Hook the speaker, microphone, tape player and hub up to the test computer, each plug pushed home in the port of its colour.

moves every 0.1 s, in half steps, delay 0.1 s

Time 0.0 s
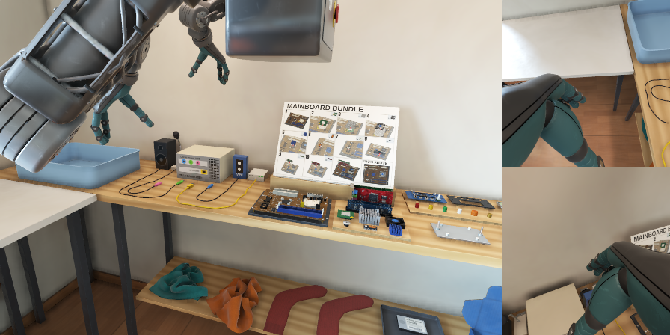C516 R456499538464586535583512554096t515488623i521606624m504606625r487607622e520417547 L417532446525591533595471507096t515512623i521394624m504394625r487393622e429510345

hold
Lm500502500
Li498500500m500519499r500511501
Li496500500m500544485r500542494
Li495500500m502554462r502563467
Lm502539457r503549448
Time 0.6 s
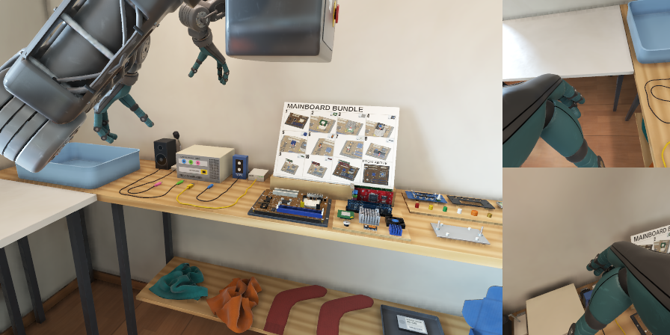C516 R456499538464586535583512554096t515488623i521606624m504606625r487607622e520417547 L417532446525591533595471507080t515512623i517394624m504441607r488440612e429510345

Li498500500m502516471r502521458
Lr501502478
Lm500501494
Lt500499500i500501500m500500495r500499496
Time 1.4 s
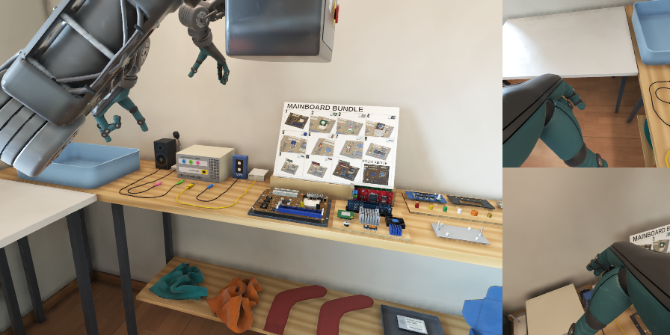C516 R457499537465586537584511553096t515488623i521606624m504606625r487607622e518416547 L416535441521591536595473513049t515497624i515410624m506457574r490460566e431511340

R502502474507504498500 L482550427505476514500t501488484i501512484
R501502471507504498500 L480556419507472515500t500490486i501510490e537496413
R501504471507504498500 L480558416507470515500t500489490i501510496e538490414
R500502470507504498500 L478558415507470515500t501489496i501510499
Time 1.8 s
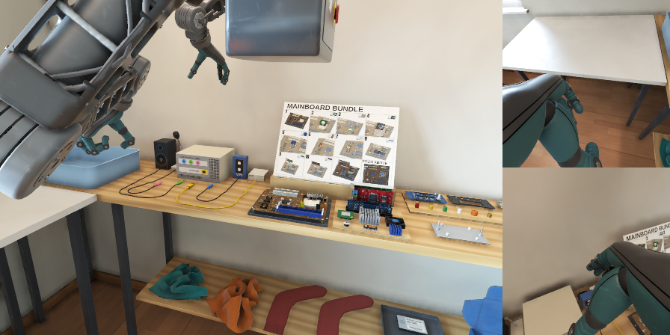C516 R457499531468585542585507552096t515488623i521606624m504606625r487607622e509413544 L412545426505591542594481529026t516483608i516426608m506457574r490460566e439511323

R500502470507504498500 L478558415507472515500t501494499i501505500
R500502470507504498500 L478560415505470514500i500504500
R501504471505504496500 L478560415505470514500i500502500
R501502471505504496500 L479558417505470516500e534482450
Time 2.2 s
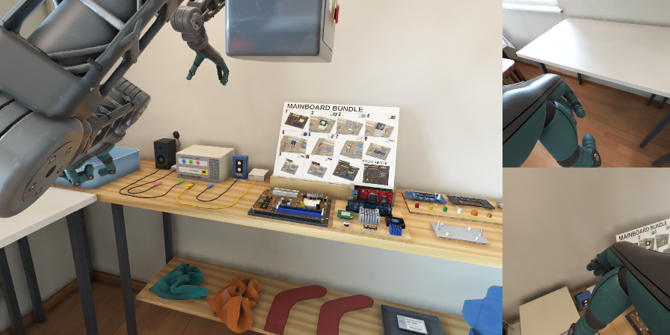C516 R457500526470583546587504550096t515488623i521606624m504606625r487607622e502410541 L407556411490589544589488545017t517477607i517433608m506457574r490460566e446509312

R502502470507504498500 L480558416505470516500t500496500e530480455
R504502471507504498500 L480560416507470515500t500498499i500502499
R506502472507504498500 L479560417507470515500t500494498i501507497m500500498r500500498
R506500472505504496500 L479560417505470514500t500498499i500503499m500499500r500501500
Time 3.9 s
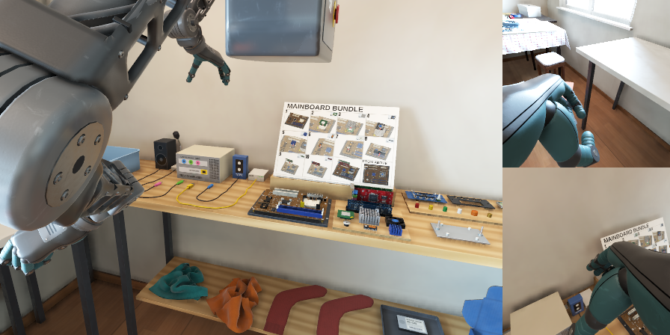C516 R461500515476580555589496544096t515488623i521606624m504606625r487607622e486408532 L397580376453579539564500577012t517472606i517434608m506457575r490460566e457505300

B500500469
B500500460
B500500452
B500500444
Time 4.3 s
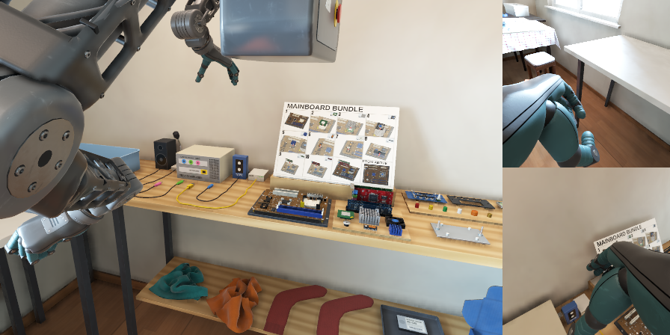C516 R470500519481580557593496536096t515488623i521606624m504606625r487607622e499408534 L394580387457579544571500571012t517472606i517434608m506457575r490460566e446505306

B500500437
B500500431
B500500426
B500500421
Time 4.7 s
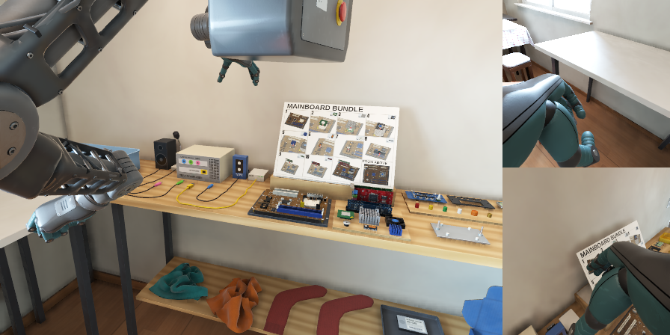C516 R490500525492580559598496519096t515488623i521606624m504606625r487607622e522408535 L391580409465579551582500557012t517472606i517434608m506457575r490460566e428505320

B500500416
B500500413
L501500498 B500500411
B500500411
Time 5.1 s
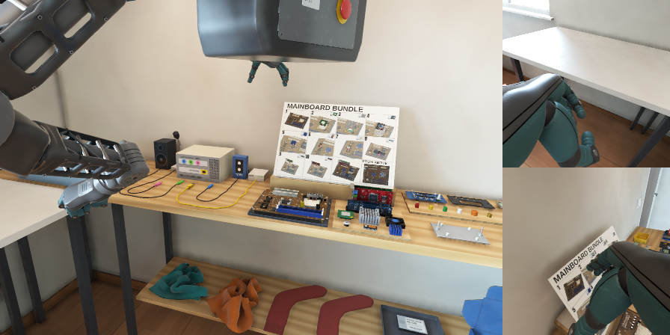C516 R514500527504580560600496499096t515488623i521606624m504606625r487607622e543408531 L393580433476579557592500539012t517472606i517434608m506457575r490460566e413505336

B500500410
B500500411
B500500413
B500500416
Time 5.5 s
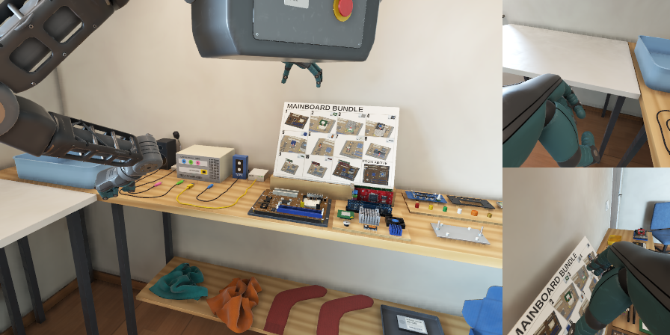C516 R546500522520580556596496471096t515488623i521606624m504606625r487607622e579408516 L404580465492579561599500512012t517472606i517434608m506457575r490460566e395505370

L500500500 B500500419
B500500424
B500500429
B500500435
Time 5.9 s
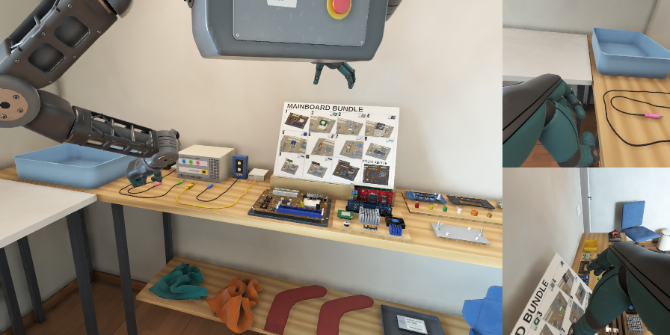C516 R569500512532580550587496451096t515488623i521606624m504606625r487607622e600408499 L419580487506579561600500490012t517472606i517434608m506457575r490460566e389505396

B500500442
B500500450
B500500458
B500500466
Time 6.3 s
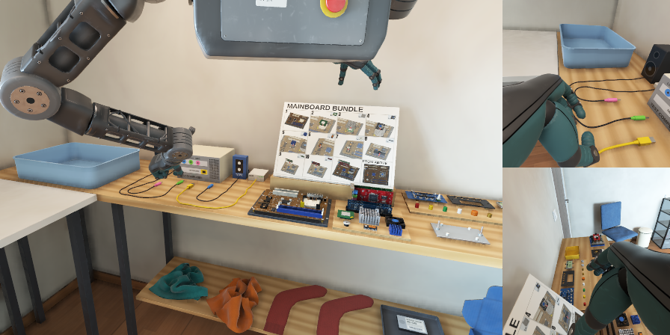C516 R584500501540580545578496438096t515488623i521606624m504606625r487607622e611408485 L432580501516579559597500475012t517472606i517434608m506457575r490460566e388505414

B500500475
B500500484
hold
hold
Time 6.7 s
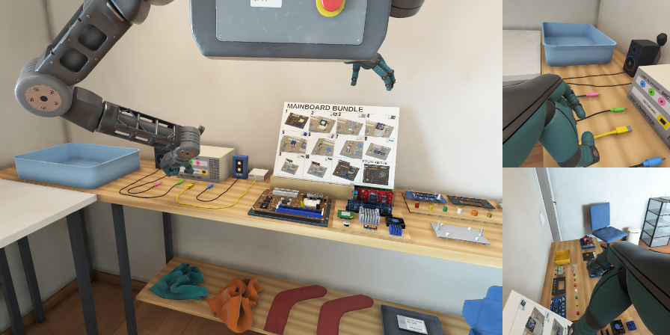C516 R590500496542580542574496433096t515488623i521606624m504606625r487607622e615408480 L438580506520579558595500468012t517472606i517434608m506457575r490460566e388505421

hold
hold
hold
L499502519493500502500
L497504542486502505500
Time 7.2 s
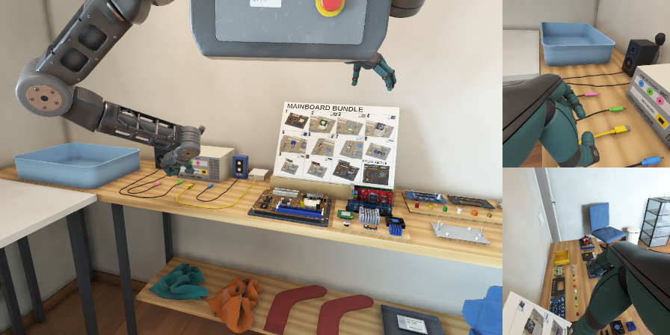C516 R590500496542580542574496433096t515488623i521606624m504606625r487607622e615408480 L438580506520579558595500468012t517472606i517434608m506457575r490460566e389505421

L496510569480502507500
L495520578476502509500
L498536578477502508500e538526560
L500552567481502506500e543526556
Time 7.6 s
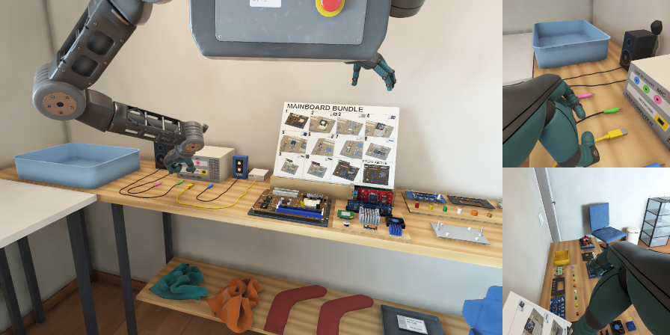C516 R590500496542580542574496433096t515488623i521606624m504606625r487607622e615408480 L437583519516587546595500467012t517472606i517434608m506457575r490460566e394509431

L505568548e548528543
L508576533496500502500e549530528
L507570520
L505556516
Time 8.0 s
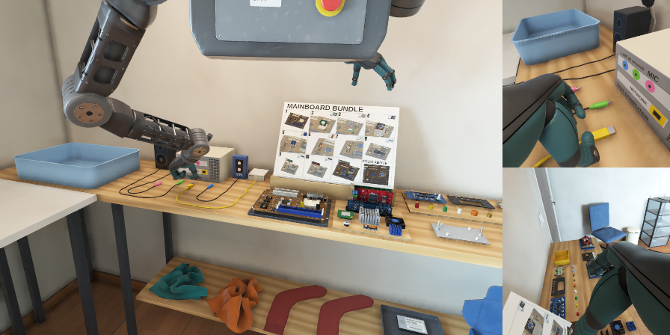C516 R590500496543580542574496433096t515488623i521606624m504606625r487607622e615408480 L437597528514591540594500467012t517472606i517434608m506457575r490460566e404515438

L503538512
L503526510
hold
hold
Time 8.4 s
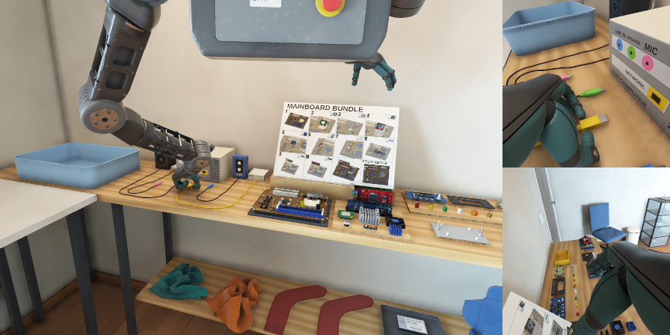C516 R590500496542580542574496433096t515488623i521606624m504606625r487607622e615408480 L438604530514591540594500467012t517472606i517434608m506457575r490460566e407517439

L500500500
hold
hold
L500500500499500502500t501495500i501505500
L500500500497500500500
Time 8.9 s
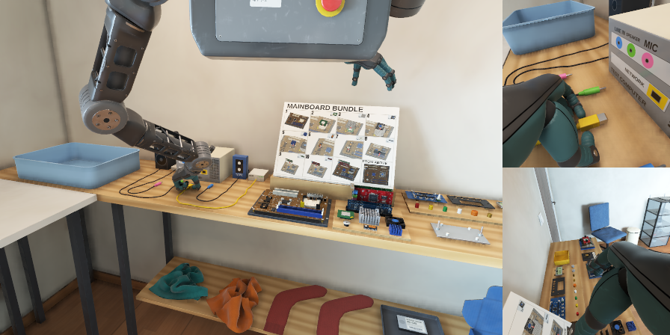C516 R590500496542580542574496433096t515488623i521606624m504606625r487607622e615408480 L438604530514591540594500467011t517471606i518435608m506457575r490460566e408517439

Li500505500
Lt500498500i500505500
Li501505500
Li501503500
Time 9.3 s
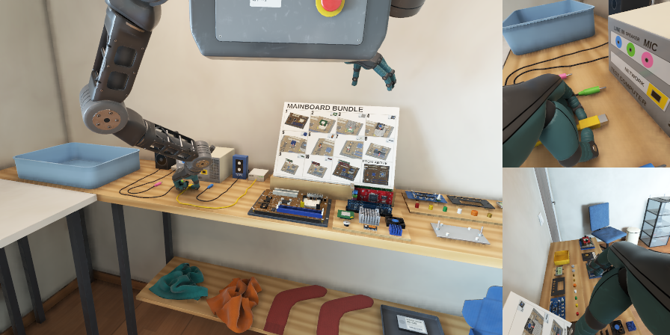C516 R590500496542580542574496433096t515488623i521606624m504606625r487607622e615408480 L438604530514591539594500467004t518468607i518441608m506457575r490460566e408517440

Lt500499498i500503498m500500499
Lt501495497i501505496m500500497r500500497
L500498500t501492496i501508495
Lm500500497r500500497
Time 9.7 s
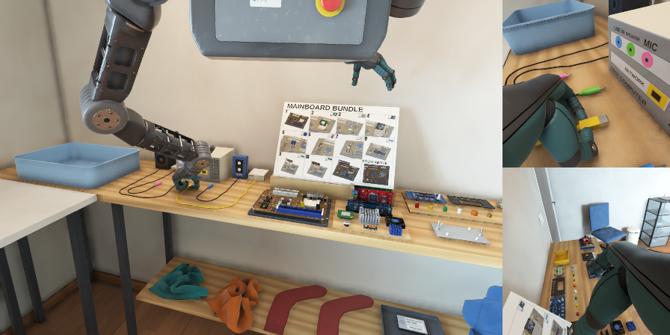C516 R590500496542580542574496433096t515488623i521606624m504606625r487607622e615408480 L438604530514591539594500467003t518467606i519442608m506457572r490460563e408517440

L500490500t500491496i501510495m500500497r500500497
L500484500503500500500i502510495m500500497
L505470504502498501500m500500497r500500497
L512462504500494500500m500500497r500499497
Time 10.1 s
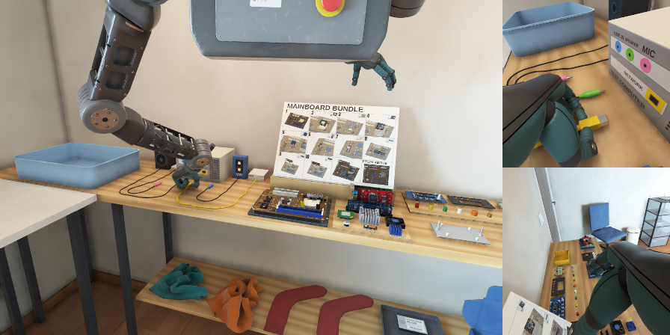C516 R590500496542580542574496433096t515488623i521606624m504606625r487607622e615408480 L438601530514591540595500467002t518466606i518442608m506457568r490460560e407517439

L521464508498490499500
L526474509497486500500m500500497r500499498e519504519
L523484509497488500500
L519492509499490502500
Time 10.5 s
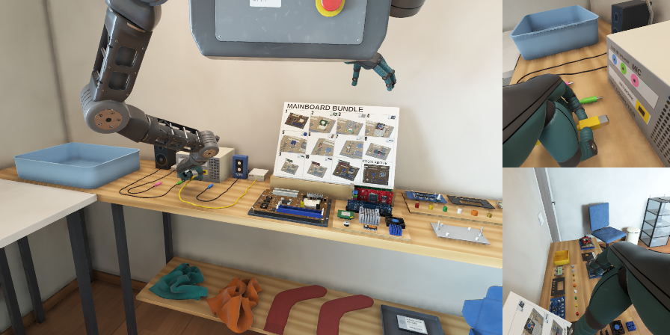C516 R590500496542580542574496433096t515488623i521606624m504606625r487607622e615408480 L443595532511591540597500475002t518466606i518442608m506457565r490458557e409517442

L506498502t501492496m500499498r500499499
hold
hold
hold
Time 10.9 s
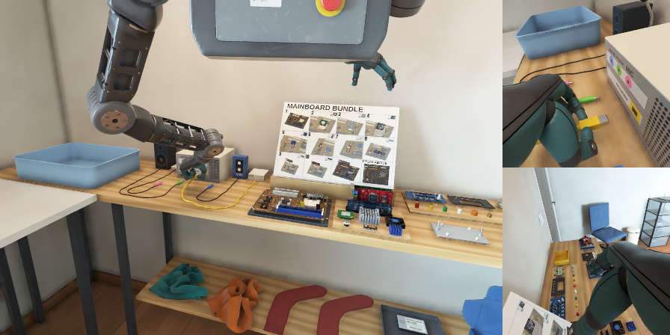C516 R590500496542580542574496433096t515488623i521606624m504606625r487607622e615408480 L444595532509591540597500477003t518466606i518442608m506456563r490457556e411518443

hold
L503502512500502500500
L507504528500504500500
L509502539503506500500
L512502538
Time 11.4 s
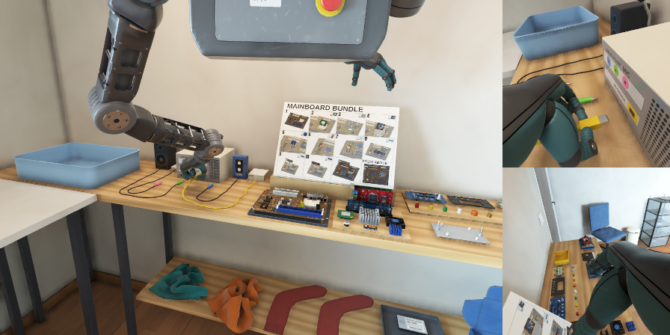C516 R590500496542580542574496433096t515488623i521606624m504606625r487607622e615408480 L444596536510591540597500476003t518466606i518442608m506456563r490457556e413518445

L508502530
L507500525
L504500518
L505500514
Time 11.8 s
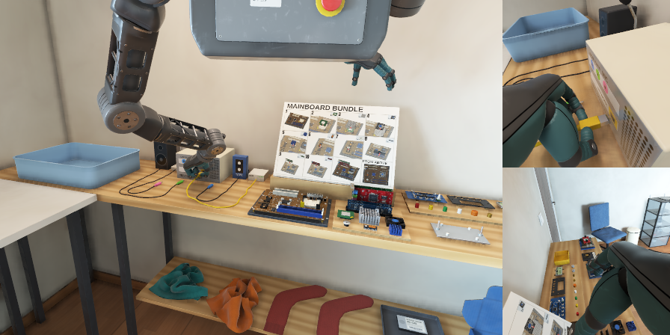C516 R590500496542580542574496433096t515488623i521606624m504606625r487607622e615408480 L446596542510591540597500474003t518466606i518442608m506456563r490457556e416518448

L505500511
L505498511
hold
hold
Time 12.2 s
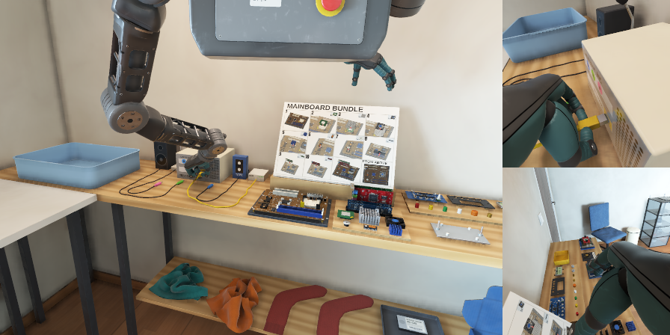C516 R590500496542580542574496433096t515488623i521606624m504606625r487607622e615408480 L446596543510591540597500475003t517466606i518442608m506456563r490457556e417519449

hold
hold
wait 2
L497498490500504500500
L492496474497506500500
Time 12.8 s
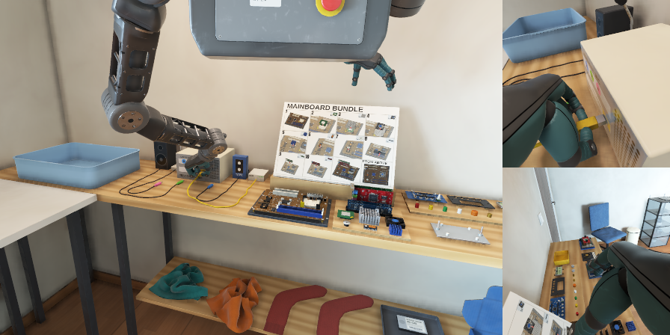C516 R590500496542580542574496433096t515488623i521606624m504606625r487607622e615408480 L446596543510591540597500474003t517466606i518442608m506456563r490457556e417519449

L486496458497506500500e462492474
L487496453e462490474
L490496460
L493496472
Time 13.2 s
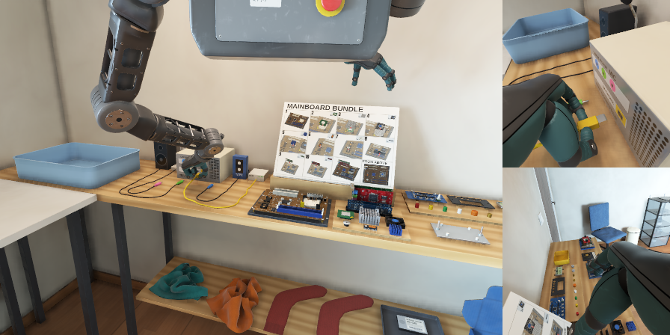C516 R590500496542580542574496433096t515488623i521606624m504606625r487607622e615408480 L444595536512591539596500471003t518466606i518442608m506456563r490457556e410517444

L495498486
hold
L500500500
hold
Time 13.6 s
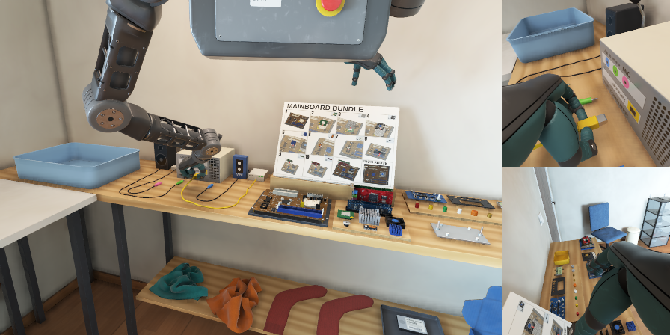C516 R590500496542580542574496433096t515488623i521606624m504606625r487607622e615408480 L443595533512591539596500471003t518466606i518442608m506456563r490457556e409517442

hold
hold
hold
hold
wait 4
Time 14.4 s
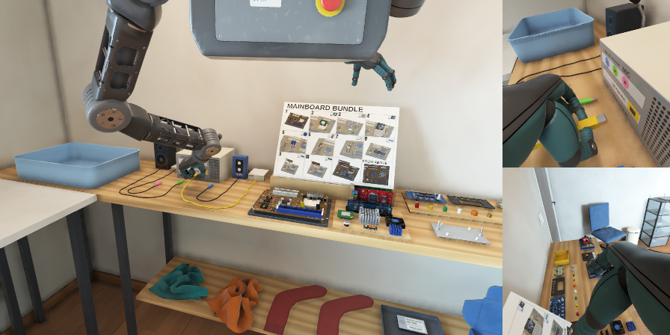C516 R590500496542580542574496433096t515488623i521606624m504606625r487607622e615408480 L443595533512591539596500471003t518466606i518442608m506456563r490457556e409517442

hold
hold
hold
hold
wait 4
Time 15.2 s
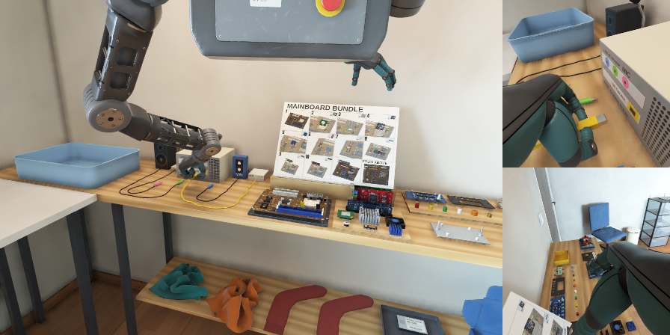C516 R590500496542580542574496433096t515488623i521606624m504606625r487607622e615408480 L443595533512591539596500471003t518466606i518442608m506456563r490457556e409517442

hold
hold
hold
hold
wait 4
